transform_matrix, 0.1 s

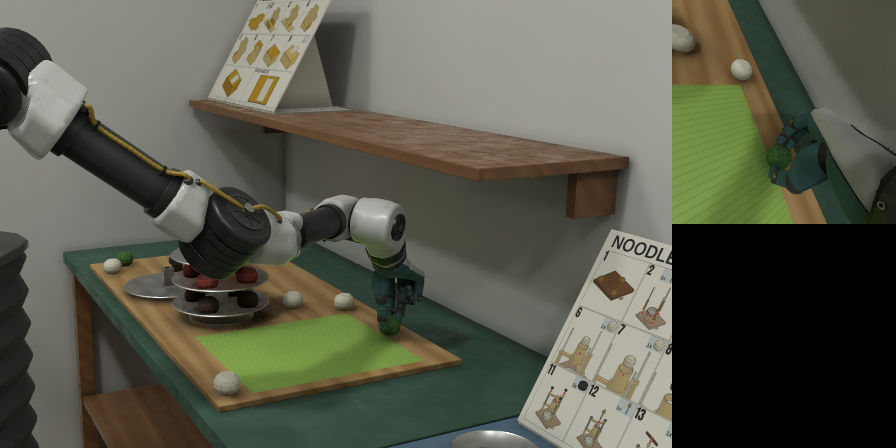R 476 -625 44, 0 0 -100, 97 -26 0, 31, tips 15 22 124, 23 68 125, 7 69 125, -10 40 62, -21 39 56. Base. Camera -989 -723 540, 97 13 -22, 13 -99 1
matrix: 0.260 0.966 0.003 0.476 0.966 -0.260 0.002 -0.625 0.003 0.003 -1.000 0.044; gripper: 0.031; thumb: 0.015 0.022 0.124; index: 0.023 0.068 0.125; middle: 0.007 0.069 0.125; ring: -0.010 0.040 0.062; little: -0.021 0.039 0.056
base: 0.000 0.000 0.000

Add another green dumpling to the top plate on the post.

matrix: 0.226 0.974 0.012 0.477 0.974 -0.226 -0.005 -0.612 -0.002 0.013 -1.000 0.070; gripper: 0.016; thumb: 0.016 0.027 0.124; index: 0.023 0.066 0.125; middle: 0.007 0.066 0.124; ring: -0.010 0.041 0.060; little: -0.021 0.040 0.054
